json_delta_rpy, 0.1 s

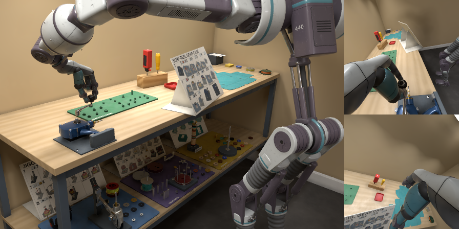R 597 68 567, 0 0 -100, 100 0 0, 119, tips 21 -14 152, 30 130 154, 6 130 155. L 341 731 156, -25 -21 -94, -64 77 0, 14, tips 21 -34 153, 23 -81 154, 9 -56 79. Base. Camera -923 989 584, 83 -42 -37, -44 -90 3

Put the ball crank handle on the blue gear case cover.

{"left": {"position": {"x": 0.1, "y": 1.2, "z": -3.6}, "rotation": {"roll": 0.1, "pitch": 0.2, "yaw": -0.3}, "grip": 0.00}}
